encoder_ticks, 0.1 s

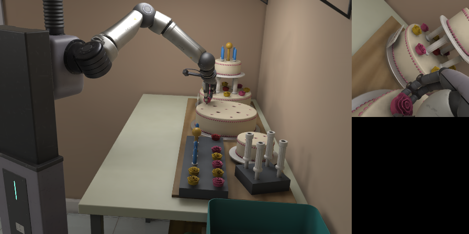R joints 123 0 -44 92 95 -52 -105, 539 -352 122, 0 0 -100, 98 21 0, 23, tips 12 21 104, 20 58 105, 5 57 105, -8 36 47. Torso joints 773. Base. Camera -799 -1044 547, 80 51 -32, 54 -84 3
3452,2048,1545,3092,3131,1461,853,23,12,21,104,20,58,105,5,57,105,-8,36,47,773,0,0,2048

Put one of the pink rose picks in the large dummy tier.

3437,2057,1556,3086,3144,1469,839,9,14,42,97,19,47,102,4,47,101,-8,36,47,773,0,0,2048
